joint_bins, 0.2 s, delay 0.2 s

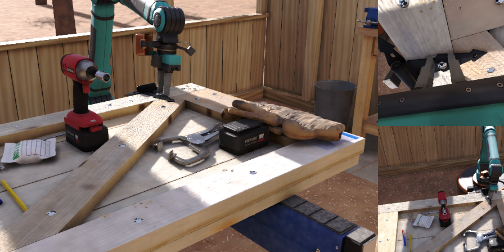R joints 7 17 86 -8 77 88, 818 -119 899, -1 -14 -99, 100 -6 0, 27. Camera 1966 -897 1292, -74 57 -35, 61 79 -2

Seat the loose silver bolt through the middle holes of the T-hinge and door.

131 128 128 134 128 124 62
